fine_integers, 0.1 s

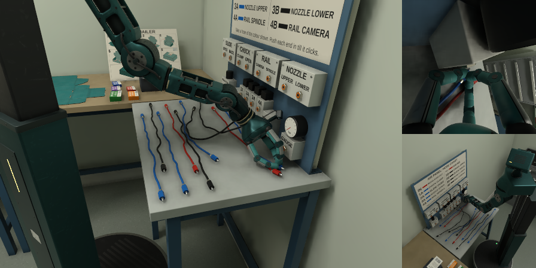R 308 -512 20, -20 -78 -59, -91 -7 40, 0, tips 0 -11 149, 0 0 144, -10 6 151. Base. Camera -360 -697 444, 73 50 -46, 57 -82 2
30818,-51184,2007,17786,-13571,4400,0,0,-1095,14875,7,4,14394,-1024,591,15059,0,0,0

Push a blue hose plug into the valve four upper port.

30717,-51083,2152,17802,-13565,4403,2771,0,1384,13175,-2147,-1169,12370,2471,-1406,11748,0,0,-1
